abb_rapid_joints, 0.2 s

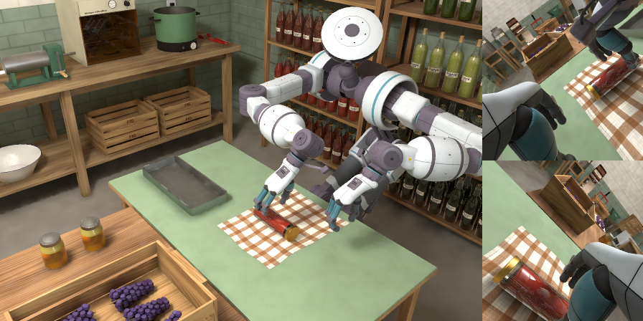R joints 125 -6 -88 80 50 -96 72, 756 291 887, 3 -24 -97, 99 11 1, 71, tips 21 11 153, 30 102 155, 6 102 155. L joints -9 85 51 119 74 -63 27, 633 506 910, 1 0 -100, -100 4 -1, 56, tips 21 -20 153, 30 -96 155, 6 -96 154. Torso joints 292. Base. Camera 1519 1295 1797, -46 -73 -50, -85 53 0
T_ROB_R: MoveAbsJ [125.0,-5.9,-88.3,80.0,49.6,-96.1,72.4], vmax, fine, tool0;
T_ROB_R: g_MoveTo 70.8;
T_ROB_R: Set_thumb [20.8,10.7,153.4];
T_ROB_R: Set_index [29.9,102.3,155.0];
T_ROB_R: Set_middle [5.7,101.5,154.8];
T_ROB_L: MoveAbsJ [-8.7,85.4,50.9,119.3,74.3,-62.9,26.6], vmax, fine, tool0;
T_ROB_L: g_MoveTo 55.7;
T_ROB_L: Set_thumb [21.4,-20.0,153.0];
T_ROB_L: Set_index [29.6,-96.0,154.6];
T_ROB_L: Set_middle [6.0,-96.1,154.2];
Set_torso [291.7];
Set_base [0.0,0.0,0.0];

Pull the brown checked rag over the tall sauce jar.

T_ROB_R: MoveAbsJ [126.1,-0.1,-88.4,91.1,52.5,-95.6,77.1], vmax, fine, tool0;
T_ROB_R: g_MoveTo 68.7;
T_ROB_R: Set_thumb [21.8,13.7,153.4];
T_ROB_R: Set_index [29.8,102.7,155.0];
T_ROB_R: Set_middle [5.8,102.3,154.7];
T_ROB_L: MoveAbsJ [-9.2,84.9,50.5,123.8,71.5,-63.6,31.2], vmax, fine, tool0;
T_ROB_L: Set_thumb [21.3,-19.3,153.1];
T_ROB_L: Set_index [29.6,-96.1,154.6];
T_ROB_L: Set_middle [6.0,-96.3,154.2];
Set_base [0.0,-0.1,0.0];
